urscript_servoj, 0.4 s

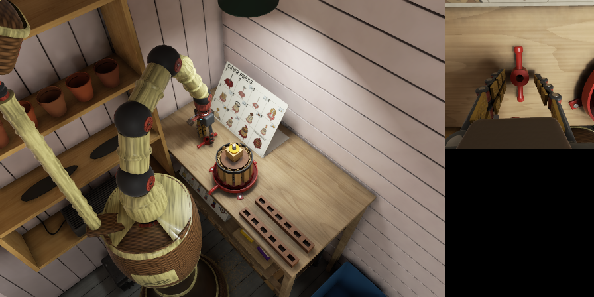R joints 28 22 44 88 0 27 25, 494 -244 46, -1 1 -100, -80 -60 0, 59. Torso joints 431. Base. Camera -670 -285 1442, 61 -2 -79, -9 -99 -5
servoj([0.4878, 0.3827, 0.7669, 1.5374, 0.0069, 0.4640, 0.4364])
rq_move(142)
set_torso([0.431])
set_base([0.000, 0.000, 0.0000])

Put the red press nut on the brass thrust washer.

servoj([0.4876, 0.4115, 0.7815, 1.5240, 0.0111, 0.4283, 0.4333])
rq_move(223)
